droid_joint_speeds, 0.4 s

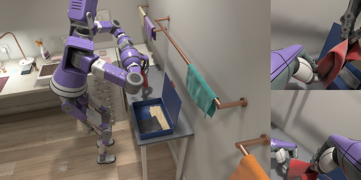R joints 88 34 -73 134 39 -102 80, 412 -39 998, 0 0 -100, 100 10 0, 0, tips 14 38 125, 22 51 126, 3 52 126, -12 47 122. L joints 90 49 -111 109 136 7 -5, 414 -5 878, -24 -79 -57, -96 29 0, 0, tips 15 -36 126, 22 -50 126, 4 -49 127, -12 -47 122. Torso joints 460. Base. Camera 232 -1134 1757, 8 75 -65, 99 -16 -6

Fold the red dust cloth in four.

[0.00, 0.00, 0.00, 0.00, 0.00, 0.00, 0.00, 1.00, 0.000, 0.000, 0.000, 0.000, 0.000, 0.000, 0.000, 0.000, 0.000, 0.000, 0.000, 0.000, 0.01, -0.02, -0.02, 0.00, 0.01, 0.02, 0.00, 1.00, 0.000, 0.000, 0.000, 0.000, 0.000, 0.000, 0.000, 0.000, 0.000, 0.000, 0.000, 0.000, 0.000, 0.000, 0.000, 0.000]
